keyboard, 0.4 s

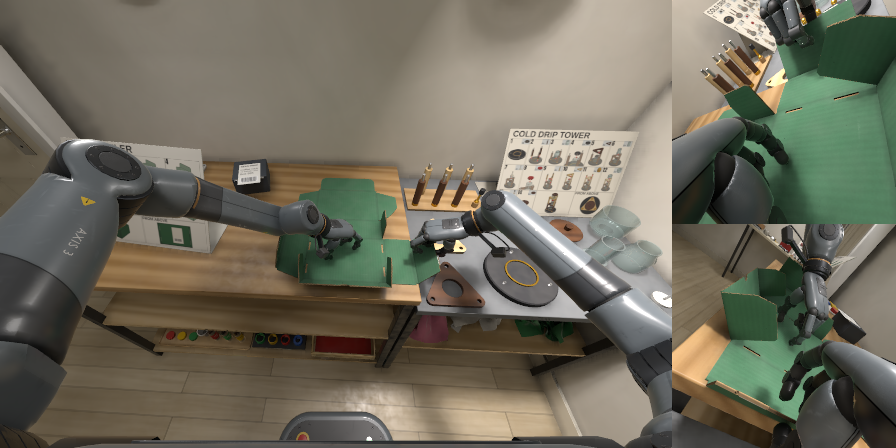R 253 594 418, -16 99 2, -96 -16 22, 11, tips 17 27 107, 26 65 108, 6 44 74, -13 40 66. L 17 620 443, 1 100 1, -84 1 -54, 42, tips 17 -6 118, 27 -86 120, 6 -44 75, -13 -40 66. Base. Head 0 49. Camera 1434, 0 75 66, 100 0 0

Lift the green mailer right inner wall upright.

R> a1 f1 x5 thumb 1 4 -1 index 0 -4 1 middle 0 0 2 ring 0 0 2 L> z4
